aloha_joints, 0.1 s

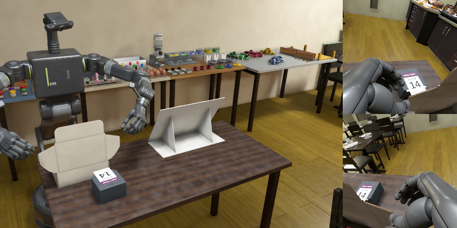R joints 76 47 -65 61 114 -48 14, 665 -252 233, 1 77 -64, 100 -1 0, 27, tips 15 26 124, 21 68 125, 4 68 125, -12 68 121, -27 70 109. L joints 78 41 -71 67 106 -41 28, 668 162 232, -1 -77 -64, -100 1 0, 27, tips 14 -25 124, 21 -68 126, 4 -67 126, -12 -68 121, -28 -70 109. Torso joints 273. Base. Camera 1909 -323 885, -79 47 -40, 50 87 3
[1.365, 0.722, -1.233, 1.176, 1.852, -0.712, 0.482, 0.28, 0.014, -0.025, 0.124, 0.021, -0.068, 0.126, 0.004, -0.067, 0.126, -0.012, -0.068, 0.121, -0.028, -0.070, 0.109, 1.331, 0.812, -1.140, 1.058, 1.993, -0.840, 0.251, 0.28, 0.015, 0.026, 0.124, 0.021, 0.068, 0.125, 0.004, 0.068, 0.125, -0.012, 0.068, 0.121, -0.027, 0.070, 0.109, 0.273, 0.000, 0.000, 0.000]

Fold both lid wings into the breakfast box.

[1.364, 0.722, -1.233, 1.176, 1.852, -0.712, 0.482, 0.28, 0.015, -0.025, 0.124, 0.021, -0.069, 0.125, 0.004, -0.067, 0.126, -0.012, -0.068, 0.121, -0.028, -0.070, 0.109, 1.315, 0.806, -1.106, 1.058, 1.967, -0.853, 0.257, 0.28, 0.015, 0.026, 0.124, 0.021, 0.068, 0.125, 0.004, 0.068, 0.125, -0.013, 0.068, 0.121, -0.027, 0.070, 0.109, 0.273, 0.000, 0.000, 0.000]
